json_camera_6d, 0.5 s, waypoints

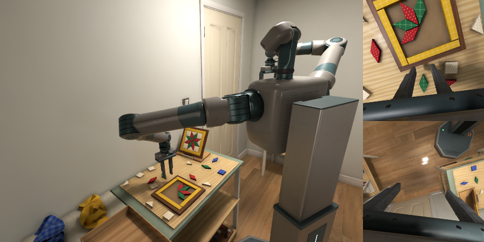R 643 -237 1305, 6 95 32, -92 18 -35, 128. L -90 344 1138, 6 95 31, -80 24 -55, 42. Base. Camera 763, -6 -95 -32
{"right": {"position": [0.643, -0.237, 1.305], "rotation": [0.392, 0.270, -0.879, -0.918, 0.179, -0.354], "gripper": 0.128}, "left": {"position": [-0.090, 0.344, 1.138], "rotation": [0.592, 0.218, -0.776, -0.804, 0.237, -0.546], "gripper": 0.042}, "base": [0.000, 0.000, 0.000]}

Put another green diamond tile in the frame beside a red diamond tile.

{"right": {"position": [0.643, -0.237, 1.306], "rotation": [0.393, 0.270, -0.879, -0.918, 0.178, -0.355], "gripper": 0.128}, "left": {"position": [-0.130, 0.352, 1.217], "rotation": [0.791, 0.153, -0.592, -0.609, 0.290, -0.739], "gripper": 0.042}, "base": [0.000, 0.000, -0.001]}
